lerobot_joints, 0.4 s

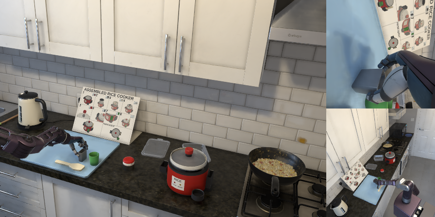R joints 47 27 -61 62 3 -51 28, 651 -232 55, 21 -52 -82, 96 26 9, 57, tips 13 5 105, 20 74 106, 5 74 106, -9 34 56, -18 33 50. Torso joints 855. Base. Camera -334 -1437 991, 76 52 -40, 58 -81 5
{"j1.pos": 47.4, "j2.pos": 26.6, "j3.pos": -61.3, "j4.pos": 62.1, "j5.pos": 2.8, "j6.pos": -50.6, "j7.pos": 28.3, "grip.pos": 70, "thumb_x.pos": 12.9, "thumb_y.pos": 5.1, "thumb_z.pos": 104.6, "index_x.pos": 20.0, "index_y.pos": 74.2, "index_z.pos": 105.6, "middle_x.pos": 5.5, "middle_y.pos": 74.2, "middle_z.pos": 105.6, "ring_x.pos": -8.9, "ring_y.pos": 33.6, "ring_z.pos": 55.5, "little_x.pos": -18.3, "little_y.pos": 33.1, "little_z.pos": 49.7, "t1.pos": 854.9, "forward.pos": 0.0, "left.pos": 0.0, "turn_left.pos": 0.0}

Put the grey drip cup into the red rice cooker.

{"j1.pos": 47.3, "j2.pos": 26.7, "j3.pos": -61.2, "j4.pos": 62.4, "j5.pos": 2.7, "j6.pos": -50.7, "j7.pos": 28.4, "grip.pos": 59, "thumb_x.pos": 12.9, "thumb_y.pos": 9.7, "thumb_z.pos": 104.6, "index_x.pos": 20.0, "index_y.pos": 70.1, "index_z.pos": 105.6, "middle_x.pos": 5.5, "middle_y.pos": 69.1, "middle_z.pos": 105.6, "ring_x.pos": -7.9, "ring_y.pos": 33.6, "ring_z.pos": 55.5, "little_x.pos": -17.9, "little_y.pos": 33.1, "little_z.pos": 49.1, "t1.pos": 854.9, "forward.pos": 0.0, "left.pos": 0.0, "turn_left.pos": 0.0}
